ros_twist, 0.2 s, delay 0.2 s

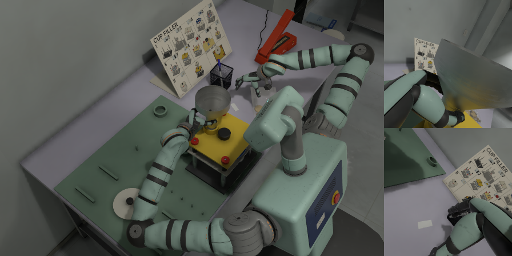R 487 -369 861, -1 0 -100, 98 17 -1, 81, tips 13 -10 103, 18 89 104, 3 90 105. L 461 -65 1000, -47 -82 -34, -87 50 0, 37, tips 13 -13 104, 20 -63 105, 6 -64 105. Base. Camera -29 643 1993, 40 -49 -78, -78 -62 -1

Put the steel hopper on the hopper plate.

right_twist: {linear: {x: 0.000, y: 0.000, z: 0.000}, angular: {x: 0.00, y: 0.00, z: 0.00}}
right_gripper: {position: 0.081}
right_thumb: {thumb_x: 0.000, thumb_y: 0.000, thumb_z: 0.000}
right_index: {index_x: 0.000, index_y: 0.000, index_z: 0.000}
right_middle: {middle_x: 0.000, middle_y: 0.000, middle_z: 0.000}
left_twist: {linear: {x: 0.003, y: -0.001, z: -0.006}, angular: {x: 0.00, y: 0.00, z: 0.00}}
left_gripper: {position: 0.022}
left_thumb: {thumb_x: 0.000, thumb_y: 0.000, thumb_z: 0.000}
left_index: {index_x: 0.000, index_y: 0.000, index_z: 0.000}
left_middle: {middle_x: 0.000, middle_y: 0.000, middle_z: 0.000}
cmd_vel: {linear: {x: 0.000, y: 0.000}, angular: {z: 0.00}}
